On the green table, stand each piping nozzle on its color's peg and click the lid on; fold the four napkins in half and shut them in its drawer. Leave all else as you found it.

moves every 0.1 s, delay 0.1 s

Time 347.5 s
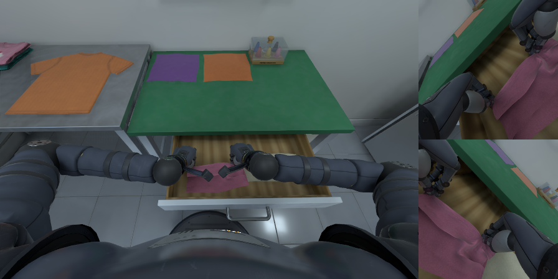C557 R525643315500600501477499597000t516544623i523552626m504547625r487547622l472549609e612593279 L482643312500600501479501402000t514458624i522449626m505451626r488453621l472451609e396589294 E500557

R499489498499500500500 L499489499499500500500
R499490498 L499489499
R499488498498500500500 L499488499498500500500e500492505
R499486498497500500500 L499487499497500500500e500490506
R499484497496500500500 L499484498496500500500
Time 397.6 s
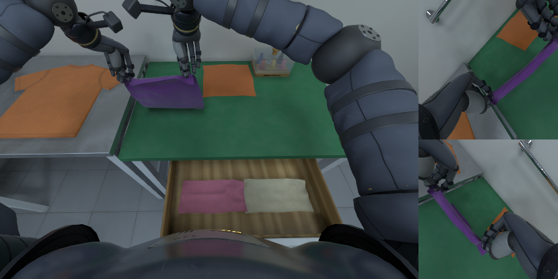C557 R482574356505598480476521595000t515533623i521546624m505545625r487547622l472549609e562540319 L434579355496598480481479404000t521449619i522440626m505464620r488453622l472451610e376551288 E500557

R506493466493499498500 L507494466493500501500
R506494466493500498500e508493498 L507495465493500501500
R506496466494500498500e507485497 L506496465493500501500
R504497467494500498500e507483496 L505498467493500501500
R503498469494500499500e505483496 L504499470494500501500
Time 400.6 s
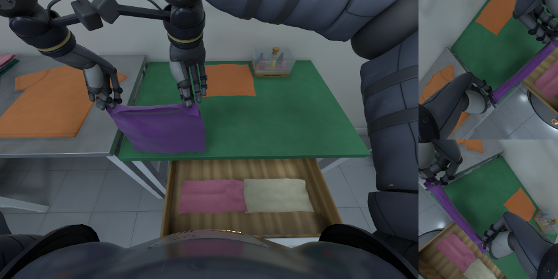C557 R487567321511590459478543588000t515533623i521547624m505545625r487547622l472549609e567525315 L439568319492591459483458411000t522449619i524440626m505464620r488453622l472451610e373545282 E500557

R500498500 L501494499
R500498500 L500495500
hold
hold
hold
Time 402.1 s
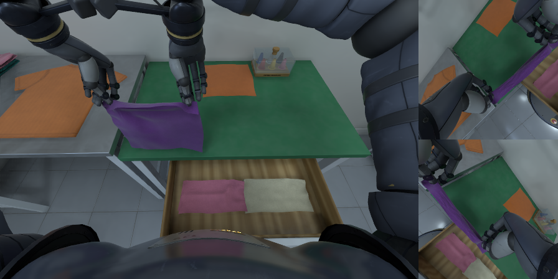C557 R487566321511590459478543588000t515533623i521547624m505545625r487547622l472549609e567525315 L439566319492591459483458411000t522449619i524440626m505464620r488453622l472451610e373545283 E500557

hold
hold
R500502501501500501500 L500502501
R500505503502500501500 L500504503501500500500
R501508505 L500507506502500500500
R501510507502500501500 L500509508503500500500
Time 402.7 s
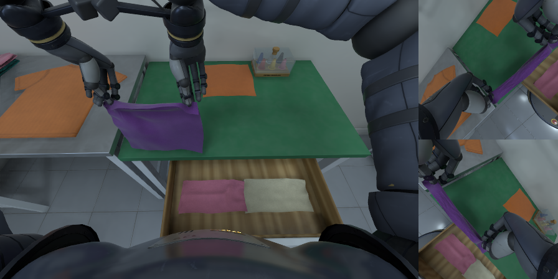C557 R486568322510591460477541588000t515533623i521547624m505545625r487547622l472549609e568526315 L439567320492591460483459410000t522449619i524440626m505464620r488453622l472451610e373545283 E500557

R500513509504500501500 L500511511504500499500
R500514511506500501500 L500513512506500499500e496503494
R500515513506500502500 L499515514506500499500
R500516514506501502500 L499515514506500499500
R500516515505500501500 L500515515505500499500
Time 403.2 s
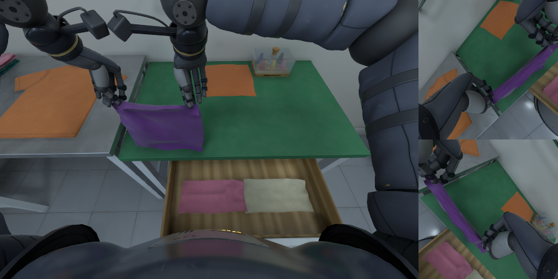C557 R487575327508594467477534591000t515533623i521547624m505545625r487547622l472549609e569529316 L439574326493594467482466408000t522449619i524440626m505464620r488453622l472451610e372548281 E500557

R500515515505500501500 L500515515505500499500
R500516514506500502500 L500516515506500499500
R500516514507500502500 L499515514508500499500
R501516514507500502500 L500515514507500499500
R500515514506500502500 L500516515506500499500
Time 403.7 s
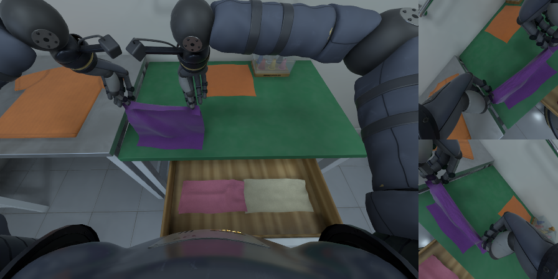C557 R486585337505598479476522595000t515533623i521547624m505545625r487547622l472549609e571535317 L438583336496598479482478404000t522449619i524440626m505464620r488453622l472451610e371552279 E500557

R500516515505500501500 L500516515506500499500
R500516515505500501500 L499516515505500499500
R500516514505500502500e503505500 L499515515505500499500
R501515514505500502500e502505500 L500515514505500499500
R501515515506500501500 L500516514505500499500
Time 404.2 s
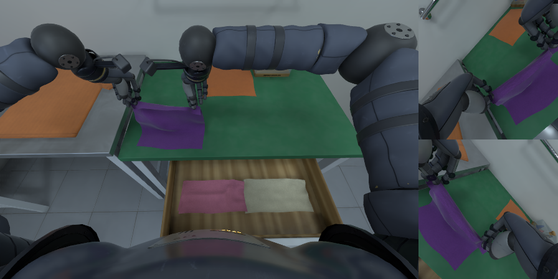C557 R486593345503599488475512596000t515533623i521547624m505545625r487547622l472549609e572539317 L438592345497599488481488403000t522449619i524440626m505464620r488453622l472451610e371556279 E500557

R500516515505501501500 L499516515506500499500
R500516513505500501500 L499515514505500499500
R500513512505500501500 L500513513505500499500
R500511510504500501500 L500511511504500499500
R500509508503500501500 L500509508503500499500
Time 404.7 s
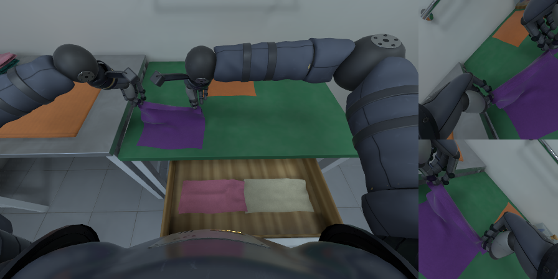C557 R486601353501600497476503597000t515533623i521547624m505545625r487547622l472549609e572544318 L438600353499600497481497402000t522449619i524440626m505464620r488453622l472451610e372560279 E500557

R500507506502500501500 L500506505
R500505504 L500504504502500500500
hold
R500500500501500500500
hold
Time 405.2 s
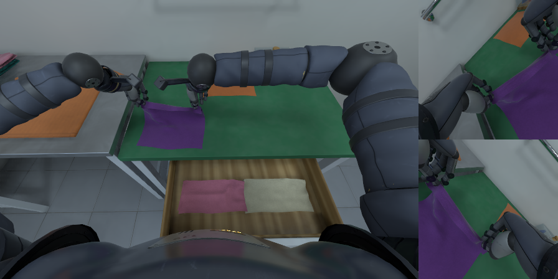C557 R486604356500600499475501597000t515533623i521547624m505545625r487547622l472549609e572546318 L438603355500600500480500402000t522449619i524440626m505464620r488453622l472451610e372561279 E500557

hold
hold
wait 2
R501501497 L500501498
R501502494 L500503496e498497497
R501504492 L501506494
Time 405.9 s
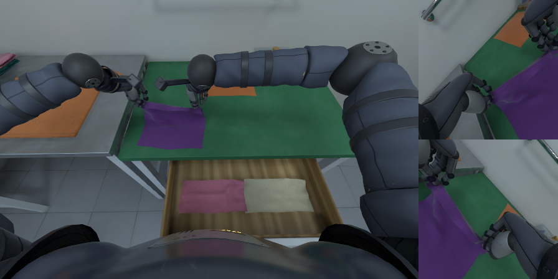C557 R486604355500600500475500597000t515533623i521547624m505545625r487547622l472549609e572546318 L438603355500600500480500402000t522449619i524440626m505464620r488453622l472451610e372561279 E500557

R501506489 L501507492
R500507486 L500509489
R500507485 L500509489
R501508484 L501509489
R501509484 L501510489
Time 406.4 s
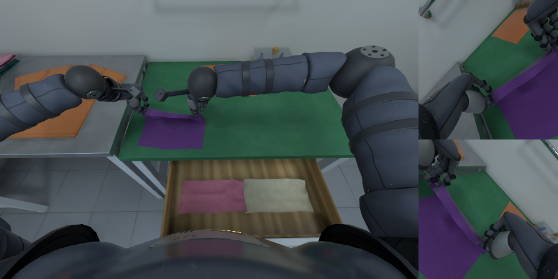C557 R486608349500600500475500597000t515533623i521547624m505545625r487547622l472549609e573548318 L438607350500600500481500402000t522449619i524440626m505464620r488453622l472451610e370561276 E500557

R501509485e501502500 L500511488
R500510485e500502501 L500511488
R500510485e499503501 L500510489
R500509485 L500509490
R501510485 L501510489
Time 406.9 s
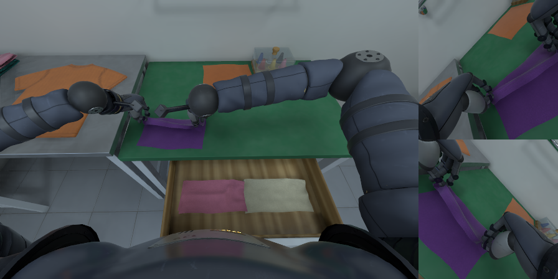C557 R487613340500600500475500597000t515533623i521547624m505545625r487547622l472549609e573550318 L439613344500600500480500402000t522449619i524440626m505464620r488453622l472451610e368562272 E500557

R501510486 L500510489
R500509488 L500508491
R500507489 L500507493
R500505492 L500505495
R500504494 L500503496
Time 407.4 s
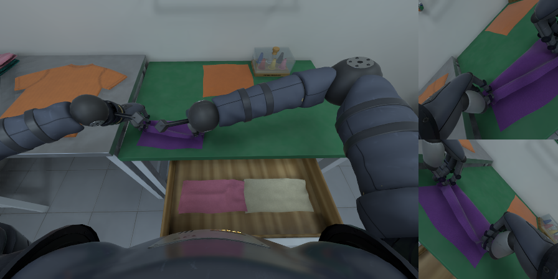C557 R487617333500600500476500597000t515533623i521547624m505545625r487547622l472549609e572553318 L439618339500600500481500402000t522449619i524440626m505464620r488453622l472451610e367563269 E500557

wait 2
L500500500
hold
Rt505536482r500501500 Lt499477486i495526489
R501500499t504527489i498489494m500499497r499506500l499505501 L500500499t497488493i496517493m499493503r499494501l499495501
R501500498t501506498i500510501m499515501r499516501l498513501 Lt494510502i497502497m498478505r499486501l498485501
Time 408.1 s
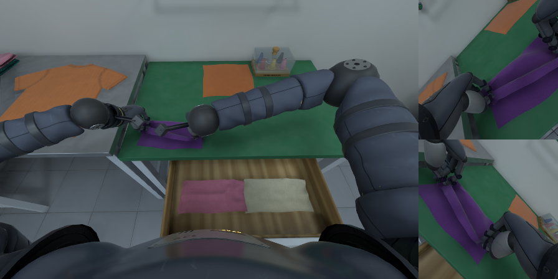C557 R487619332500600500476500597000t515533623i521547624m505545625r487547622l472549609e572554318 L439618338500600500480500402000t522449619i524439627m505463620r488453622l472451610e367563268 E500557

R501500498t500490501i499521501m499527503r500522500l499521501 L500500498t494526505i498491499m498469506r499478500l500482500
R500500498t499486502i496519501m499521501r500518500l501518499 L500500498t495530505i499489499m500478502r500484500l500485500
R500500498t499485502i498517500r501510499 L500500498t497523504m501485501r501491499l501490499
R500500498t500494501i499508500l501505499 L500500498t499509501i500496500r501495500l501493499
R500500498t500499500 L500500497t500501500l501496499
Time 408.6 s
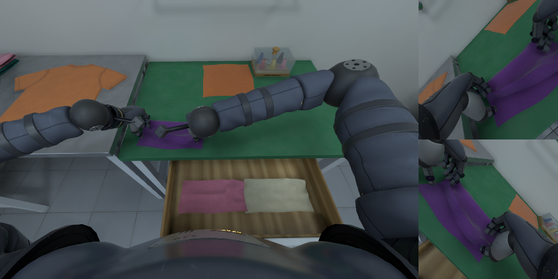C557 R487619331500600500475500597032t515523624i521569625m504571626r487570622l472572609e572554318 L439619337500600500481500402033t515478625i521429625m504432625r487431622l472429610e367563268 E500557

R500500498r500501500
R500500498 L501500498
R500500498 L501500498
R500500498 L500500498
R500500498 L500500498
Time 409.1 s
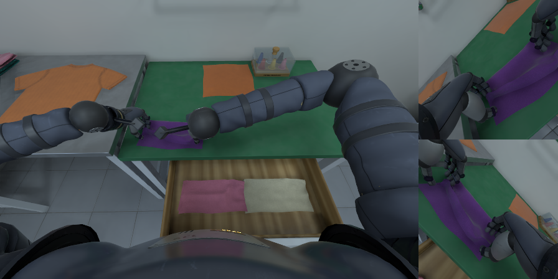C557 R487619330500600500476500597034t515523624i521571625m504571626r487571622l472573609e572554318 L439619336500600500481500402034t515478624i521429625m504429625r488429622l472427609e366563267 E500557

R500501498 L500500497
R500499497t500496500i500504500m500504500r500504500l500505500 L500498497t500504500i500496500m500495500r500495500l500496500
R501491496t500493500i500507500m500507500r500507500l500508500 L501491495t500507500i500493500m500492500r500492500l500493500
R502483496 L502483493
R504481499e506485500 L504481496
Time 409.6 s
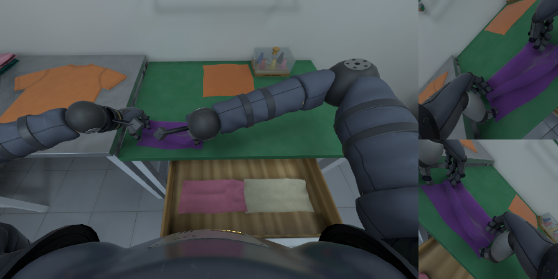C557 R487616328500600500475500597043t515518624i521576625m504576626r487576622l472579609e572554318 L439616333500600500481500402044t515482624i521424625m504423625r488423622l472421609e366562266 E500557

R505482503 L505483500
R505483507 L505483503
R505484507 L505484503
R504486506 L505486503
R504488504 L504488502
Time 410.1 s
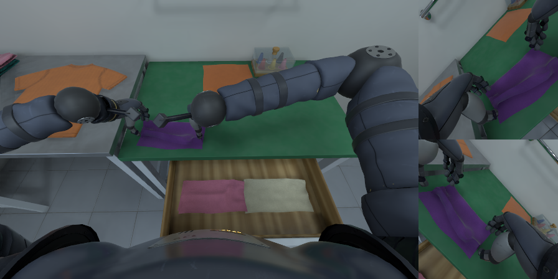C557 R490607330500600500475500597047t515516624i521578625m504578626r487578622l472581609e575548317 L441607334500600500480500402048t515485624i521422625m504421625r488421622l472420609e366561268 E500557

R502493503 L502493501
hold
R500500500 L500500500
hold
Rt500496500i500503500m500503500r500504500l500503500 L501500501t500504500i500496500m500497500r500497500l500496500
R503500502t500495500i500504500m500504500r500505500l500504500 L503500503m500496500r500496500l500495500
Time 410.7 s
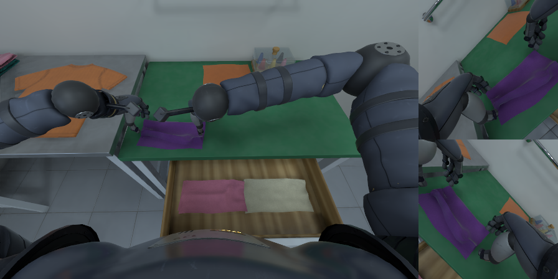C557 R490604331500600500475500597048t515516624i521578625m504578626r487578622l472581609e577546317 L442604334500600500480500402048t515485624i521422625m504421625r488421622l472420609e367560270 E500557

R506500506r500504500 L506500505
R510500510 L510500509e506500514
R514500514 L513499512t500501500
R518499518 L517499516
R521499521 L521499519
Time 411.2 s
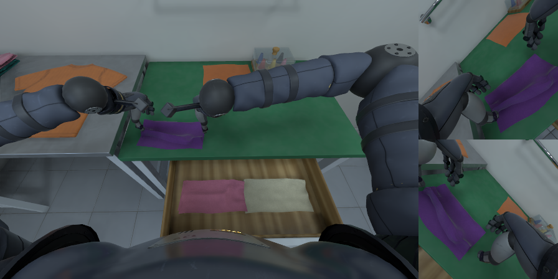C557 R494604335500600500475500597056t515511624i521582625m504582626r487583622l472585609e581546316 L446604338500600500480500402055t515488624i521418625m504418625r488417622l472415609e370561276 E500557

R524499525500501500500e523497491 L526499523
R528499528e525496489 L528499525
R530499530e523499489 L530499527500501500500
R530499530e521500489 L530498528
R530499530500501501500 L531498527
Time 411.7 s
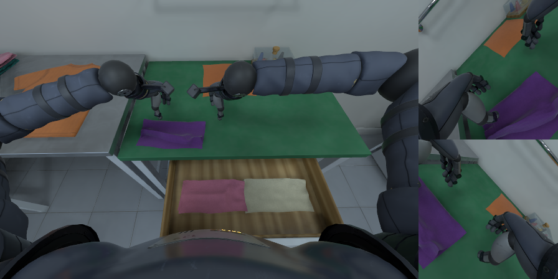C557 R508604349501600500476500597056t515511624i521582625m504582626r487583622l472585609e594545310 L461604351500600499480499402056t515489624i521418625m504417625r488417622l472415609e382564293 E500557

R530499530 L530500527
R529498531 L529499528
R529501531 L529500528501501500500
R527503532 L528502530e531497520
R526505533 L526505531
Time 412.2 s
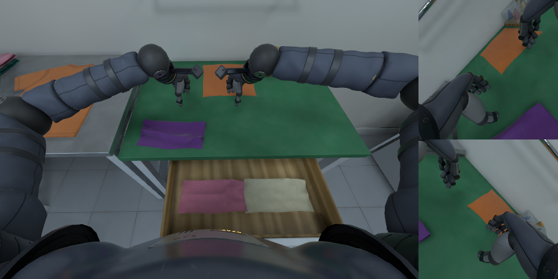C557 R525603366500600500477500597056t515511624i521582625m504582626r487583622l472585609e602546305 L477603366500600499479499402056t515489624i521418625m504417625r488417622l472415609e400566307 E500557

R524508534 L524508532
R523509535501501500500e497503502 L523510533
R522510534 L523510534
R522510534501500500500 L522510534
R520511532 L521510531
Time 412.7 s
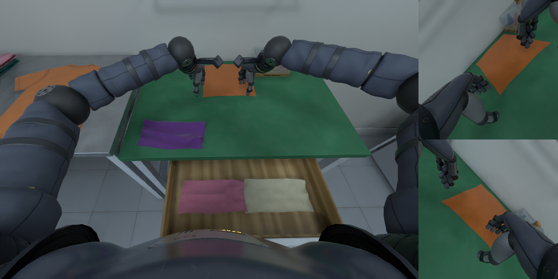C557 R538608385500600500478500597056t515511624i521582625m504582626r487583622l472585609e602549305 L491608384500600499479499402056t515489624i521418625m504417625r488417622l472415609e419566316 E500557

R518510529 L518511528502500499500
R513512523501500500500 L513513523
R508514517 L507515518
R503514511 L503514512
R501512507 L501513507
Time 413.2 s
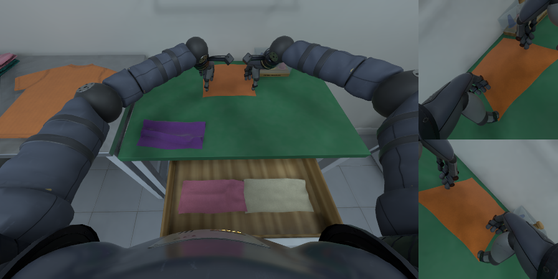C557 R547615399500600500477500597056t515511624i521582625m504582626r487583622l472585609e596554309 L500615398500600500479500402056t515489624i521418625m504417625r488417622l472415609e436568319 E500557

R500511503 L499511503
R500509501 L500510501
R500508501 L500509501
R500507500 L500507500
R499504500e499498500
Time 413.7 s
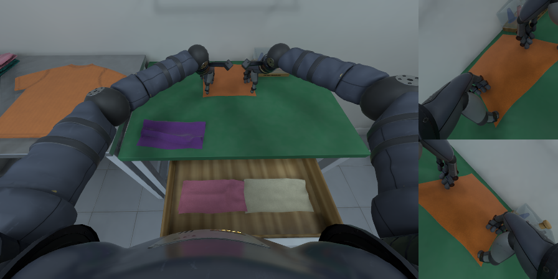C557 R547621402500600501477499597056t515511624i521582625m504582626r487583622l472585609e594558310 L500621400500600501479501402056t515489624i521418625m504417625r488417622l472415609e438570318 E500557

L499501500
hold
R500500499
hold
R500501500 L500502500
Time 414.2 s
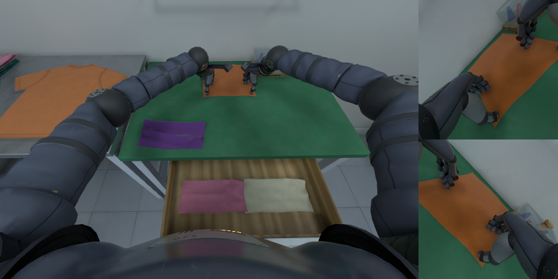C557 R547622402500600501477499597056t515511624i521582625m504582626r487583622l472585609e593558310 L500622401500600501479501402056t515489624i521418625m504417625r488417622l472415609e438571318 E500557

R500502500 L500503500
R500503500 L500504500
R500504500 L500505500
R500504500 L500506499
R500505500500500500500
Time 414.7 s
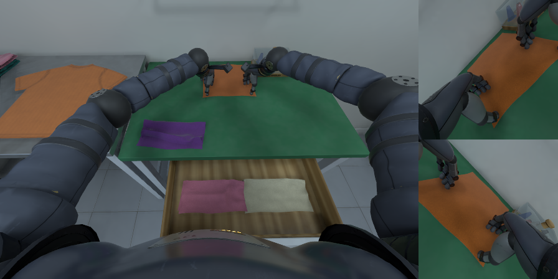C557 R547623402500600501477499597056t515511624i521582625m504582626r487583622l472585609e593558310 L500623401500600501479501402056t515489624i521418625m504417625r488417622l472415609e439571318 E500557

hold
Rm501501500
Lm499501500
Rt501500501
Lt501501501
L499505501m500501500
Lt502501501
Rt501503500i500496500m500496500r500496500l501496500 Lt501497500i500504500m500504500r500504500l500504500
Rt501504500i500495500m500495500r500495500l501495500 L500506500i500505500m500505500r500505500l500505500
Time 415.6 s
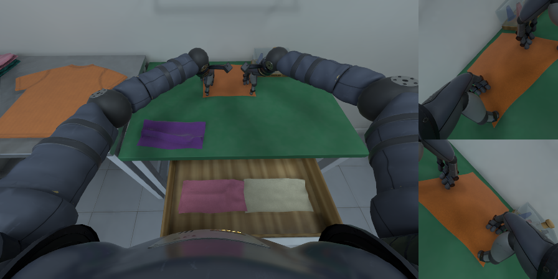C557 R547623402500600501477499597056t514511625i521582625m504583625r487583622l472585609e593558311 L500623401500600501479501402055t515489625i521418625m504418625r488417622l472415609e439571318 E500557

Ri500495500m500495500r500495500 L500506499t500496500i500505500m500505500r500505500l500505500
Ri500495500m500495500r500495500l500496500 Lt500495500i500505500m500505500r500505500l500505500
R501506500t501505500i500495500m499495500r500495500l500496500 Li500505500m500505500r500505500l500505500
Ri500495500m499495500r500495500l500496500 Lt501496500i500505500m500505500r500506500l500505500
Ri500495500m500494500r500495500l500496500 Lt501495500i500504500m500505500r500506500l500505500
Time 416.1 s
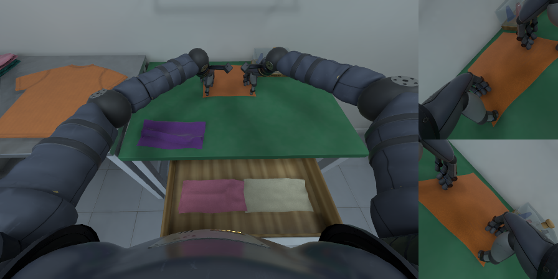C557 R547623402500600501477499597047t514513625i521574625m504576626r487575622l473577609e593558311 L500623401500600501479501402045t514486625i521426625m504426625r488425622l472424609e439572319 E500557

Rt501505500i500495500m500494500r500495500l500496500 Li500504500m500505500r500506500l500505500
Rt501506500i500495500m500494500r500495500l500496500 Lt501494500i500504500m500505500r500506500l500505500
Ri500495500m500493499r500495500l500495500 L499507502t501493500i500504500m500505500r500506500l500505500
Rt501502500i500495500m500498499r500495500l500495500 Li500504500m500505500r500506500l500505500
Ri500495500r500495500l500495500 Lt501497500i500504500m500505500r500506500l500505500
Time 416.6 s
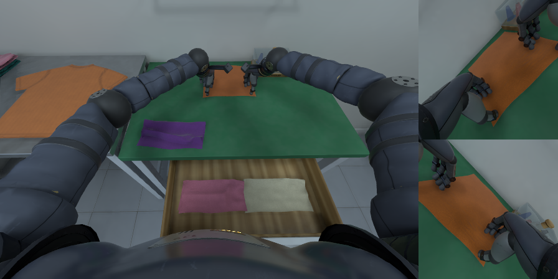C557 R547623402499600502477498597041t514513625i521567625m504572626r487568622l473572609e594558311 L500623401500600500478501402039t514486625i521432625m504433625r488434622l472431609e439572319 E500557

Ri500495500r500495500l500495500 Li500504500m500505500r500506500l500505500
Ri500494500r500495500l500495500 Li500504500m500506500r500506500l500505500
Ri500494500r500495500l500495500 L500506501i500504500m500506500r500506499l500505500
Ri500493500r500495500l500495500 Li500505500m500503499r500506499l500505500
Ri500492499r500495500l500495500 L499507500i500505500m500501499r500506500l500506500
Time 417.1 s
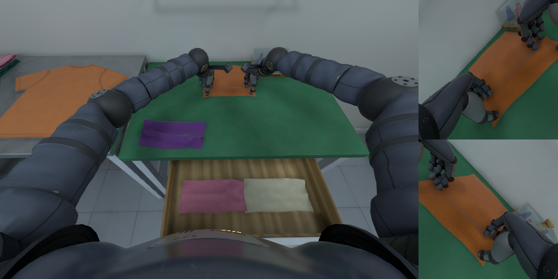C557 R547623402499600501477499597038t514512625i521561626m504571625r487560622l472563609e593558311 L500623401500600501478501402032t515486625i521438625m504438626r488444622l472439609e439572318 E500557

Rt501514499i500493498m500497500r500499500l500498500 Li500505500l500506500
R500506499t502530494i499485494m500492498l500499500 Li500505500r500505500l501506500
Rt504544486i498478490m500488497r500501500 Li500506500r500505500l501506500
Rt505544483i498480490m501488496r500498500l500497500 Lt500493499i500503499r500499500l500503500
Rt504530486i498483492m501490497r500496500l500495500 Lt501476496i499510496m501505499r500496500l500498500
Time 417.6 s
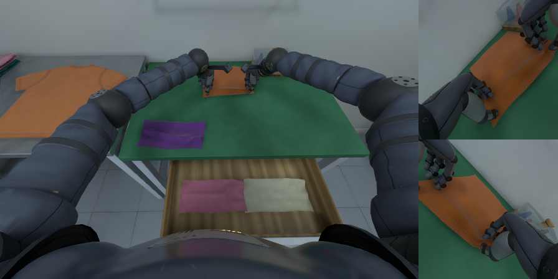C557 R547623402499600501477499597007t516533622i521547623m504564624r487557622l472559609e593558311 L500623401501600501479502402028t515485625i521443626m504439625r488452622l472448610e439572318 E500557

R502504501t504529486i497481491m500493498r500495500l500495500 Lt503462489i498517492m501509497r500496500l500497500
Rt505529486i497478490m500494499r500495500l500495500 Lt505458482i498524489m501512495r500499500l500499500
R502505501t506531485i497477489m500493499r500495500l501495500 Lt504470485i499519491m500511496r500503500l500502500
Rt506532484m500493498r500495500l501495500 Lt504475488i500520491l500503500
Rt506533483i497476487m500492497 L499505500i498521490m500507498r500504500l500504500
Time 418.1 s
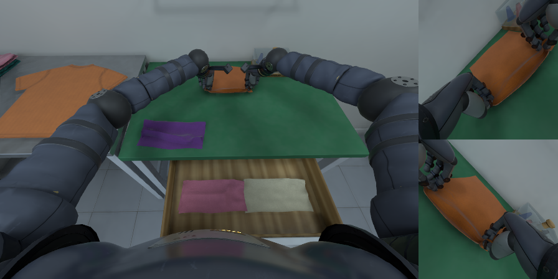C557 R547623402499600502477498597001t514536622i521549625m504555623r487550622l472551610e593558311 L500623401501600501479502402000t515453618i521451624m504450622r488450622l472448610e439572318 E500557

R503506500t506534483m500492497 L500506499t505479489i498522489m501507498
Rm501492497 Lt505478488i497523488m501507498
R500502502500500500500m501492497 L501502501500500500500t501507506i500502500m500500503
R500502502t506534482m501491496 Lt501506506m499500503
L501502501t501504504m500501502
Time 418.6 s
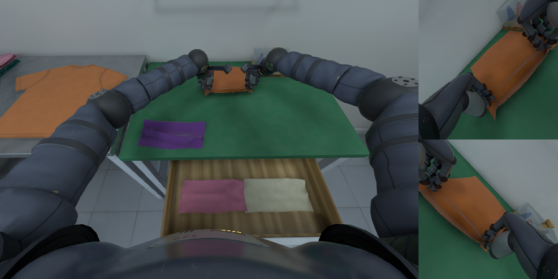C557 R547623402499600502477498597000t514537622i521549625m504554623r487547622l473549610e594558311 L500623401501600502479502402000t514455620i522451625m504452624r488453622l472451610e438572318 E500557

Rt506535482 L500502501t500499502
Lt500498501
Lt500497501
Lt500496500
Rm500491496 Lt502484493i498512495m500504497
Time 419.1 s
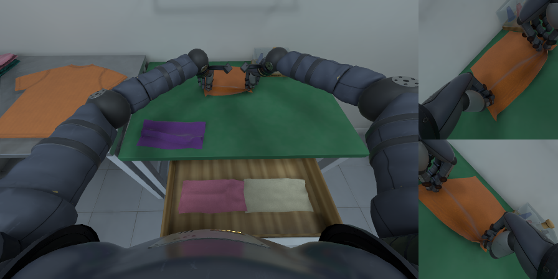C557 R547623402499600502477498597000t514537622i521549625m504554623r487547622l473549610e593558310 L500623401501600502479502402000t514457625i522449626m504454625r488453622l472451609e438572318 E500557

Lt504468484i497521490m501508495
Lt507458475i496526486m501511493
hold
hold
hold
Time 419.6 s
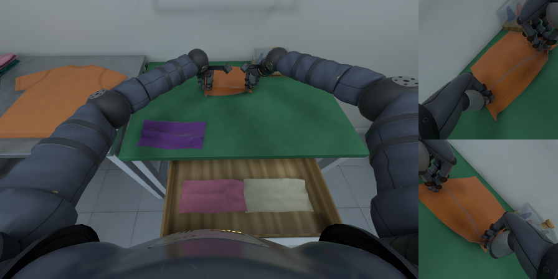C557 R547623402499600502477498597000t514537622i521549625m503554624r487547622l473549610e593558310 L500623401501600502479502402000t514452624i522450626m504454625r488453622l472451609e438572318 E500557

Lt507463477
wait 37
L500500500i496524488
L500498500t505474486i498515493m500503497r499493501l498494501
L501495501t502506500i500491501m499481502r498476503l497479503
L501493501t502533502i501470501m499464503r499465501l499467501
L501493501t503536502i501473499m500468501r500469499l501471499
